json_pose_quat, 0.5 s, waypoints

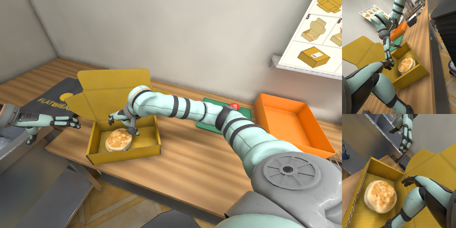R 495 -86 931, 1 0 -100, 82 57 1, 81, tips 12 -22 97, 18 100 98, 4 101 99. L 542 119 967, -1 -9 -100, 8 99 -9, 81, tips 13 31 89, 18 -110 90, 4 -110 91. Base. Head -32 40. Camera 131 -44 1372, 56 -41 -72, -52 -85 7
{"right": {"position": [0.495, -0.086, 0.931], "rotation": [0.006, 0.463, 0.887, 0.002], "gripper": 0.081, "thumb": [0.012, -0.022, 0.097], "index": [0.018, 0.100, 0.098], "middle": [0.004, 0.101, 0.099]}, "left": {"position": [0.542, 0.119, 0.967], "rotation": [0.002, -0.040, -0.998, 0.043], "gripper": 0.081, "thumb": [0.013, 0.031, 0.089], "index": [0.018, -0.110, 0.090], "middle": [0.004, -0.110, 0.091]}, "base": [0.000, 0.000, 0.000], "head": [-0.558, 0.697]}

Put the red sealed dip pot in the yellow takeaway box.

{"right": {"position": [0.428, -0.277, 0.951], "rotation": [-0.001, 0.601, 0.799, -0.001], "thumb": [0.013, -0.022, 0.097], "index": [0.018, 0.101, 0.097], "middle": [0.004, 0.101, 0.098]}, "left": {"position": [0.542, 0.118, 0.967], "rotation": [0.002, -0.040, -0.998, 0.042], "index": [0.018, -0.110, 0.089]}, "base": [0.000, 0.000, 0.001]}
